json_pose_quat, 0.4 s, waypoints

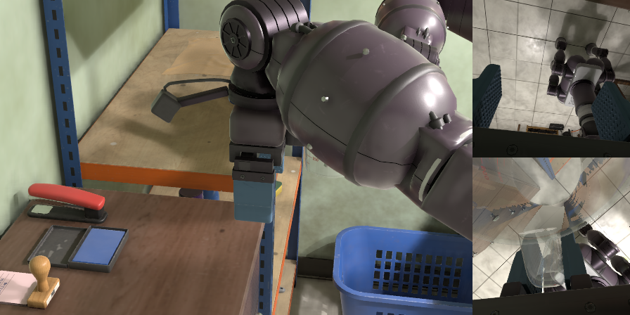R 459 -183 1093, 31 -20 -93, -57 -82 -1, 22. L 591 351 1288, 0 0 -100, 0 -100 0, 94. Camera 504 1034 1691, 14 -87 -47, -99 -17 0
{"right": {"position": [0.459, -0.183, 1.093], "rotation": [0.050, 0.937, -0.296, 0.181], "gripper": 0.022}, "left": {"position": [0.591, 0.351, 1.288], "rotation": [0.002, 1.000, 0.000, 0.001], "gripper": 0.094}}

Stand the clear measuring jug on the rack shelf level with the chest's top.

{"right": {"position": [0.480, -0.338, 1.091], "rotation": [0.056, 0.936, -0.294, 0.184], "gripper": 0.000}}
